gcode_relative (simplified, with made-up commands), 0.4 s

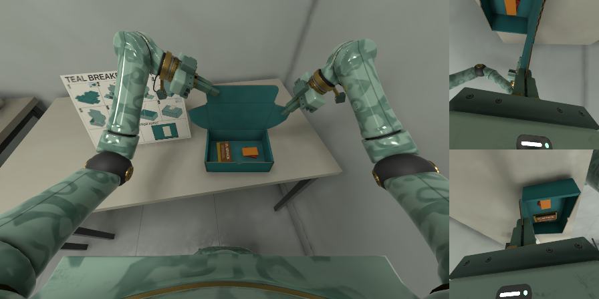R 571 -216 196, 15 43 -89, -99 2 -16, 2. L 558 29 286, 8 -84 -54, 99 0 16, 2. Base. Head 0 54. Camera 150 0 551, 58 0 -81, 0 -100 0

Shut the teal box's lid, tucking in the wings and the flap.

T1 G91 G1 X5.8 Y0.2 Z0.6 A-0.3 B2.8 C-0.1 S0.0
T2 G91 G1 X-3.1 Y0.2 Z-2.2 A-1.2 B-14.2 C-0.2 S0.4
